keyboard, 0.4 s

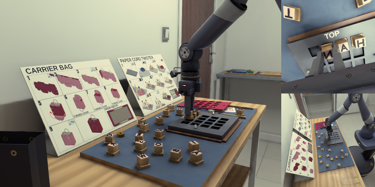R 186 261 922, 0 100 0, 55 0 84, 22. Base. Camera 337, 0 20 98, 100 1 0

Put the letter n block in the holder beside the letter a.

> d1 f9 i1 j1 x22
